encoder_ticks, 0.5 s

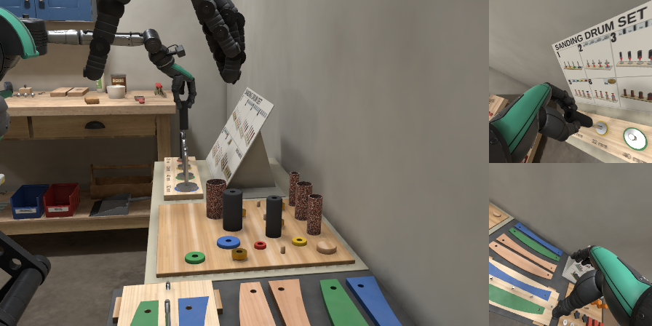R joints 108 88 -66 113 -91 91 -155, 417 -384 414, 0 0 -100, 100 0 0, 96, tips 15 -12 123, 21 106 124, 4 106 125, -13 107 122, -28 104 102. L joints 57 100 -56 86 74 -57 38, 425 671 221, 0 0 -100, -73 -68 0, 19, tips 15 -28 124, 24 -62 125, 6 -64 125, -10 -43 56, -22 -41 51. Torso joints 288. Base. Camera 439 -808 445, 12 95 -27, 99 -12 1
3277,3044,1299,3333,1017,3083,285,96,15,-12,123,21,106,124,4,106,125,-13,107,122,-28,104,102,2700,3181,1413,3025,2893,1404,2479,19,15,-28,124,24,-62,125,6,-64,125,-10,-43,56,-22,-41,51,288,0,0,2048

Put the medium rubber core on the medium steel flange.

3277,3044,1299,3333,1016,3083,286,96,15,-12,123,21,106,124,4,106,125,-13,107,122,-28,104,102,2698,3183,1409,3014,2899,1412,2469,5,17,-46,119,23,-54,123,6,-55,122,-11,-42,56,-21,-41,51,288,0,0,2048
